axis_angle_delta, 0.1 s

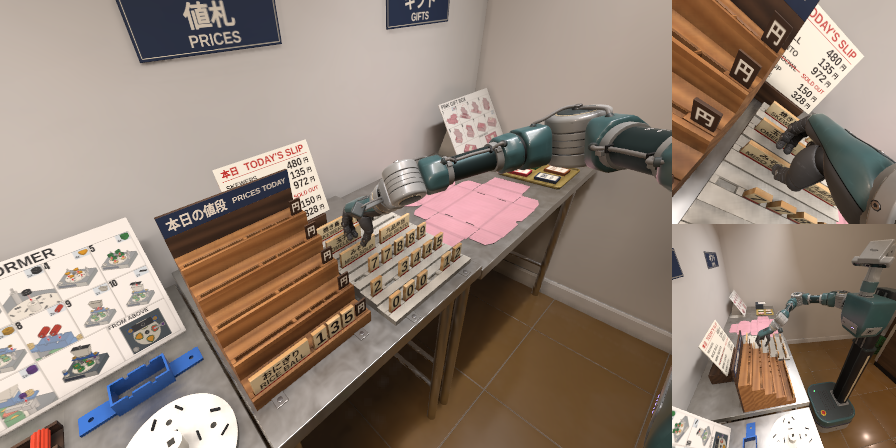R 626 -110 75, 12 0 -99, 99 0 12, 22, tips 14 28 124, 24 65 125, 6 65 125, -10 40 66, -22 39 60. Base. Camera 152 292 519, 68 -49 -54, -63 -77 -9

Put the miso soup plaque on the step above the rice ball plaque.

position: 0.8 -0.5 -0.7; rotation: 0.04 -0.99 -0.14 0.3; gripper: 2.2; thumb: 0.0 0.0 0.0; index: 0.0 -0.1 -0.1; middle: 0.0 0.0 0.0; ring: 0.0 0.0 0.0; little: 0.0 0.0 0.0
base: 0.0 0.0 0.0
